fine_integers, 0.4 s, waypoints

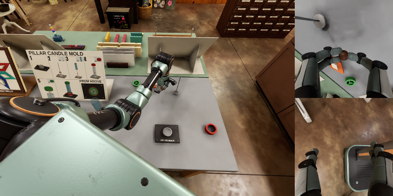R -109 -313 630, -60 16 -78, -2 98 22, 126, tips 0 -75 146, 12 74 147, -12 74 147. L 601 236 904, 6 0 -100, -99 15 -5, 12, tips 0 16 129, 12 -12 131, -12 -14 131. Base. Head 32 55. Camera 114 37 1553, 49 30 -82, 53 -85 0
-10916,-31294,63036,1186,-24850,-2631,12610,0,-7492,14557,1152,7370,14671,-1151,7369,14671,60123,23601,90382,-20255,23448,-540,1195,0,1622,12879,1152,-1182,13074,-1151,-1384,13087,0,0,0,5572,9598

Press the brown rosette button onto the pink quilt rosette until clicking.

-10923,-31298,63029,1183,-24863,-2620,12610,0,-7487,14560,1152,7360,14675,-1152,7360,14675,58701,25607,97364,-19571,20913,-3249,0,0,738,12470,1151,-462,12726,-1152,-556,12707,0,-1,-1,5563,9600
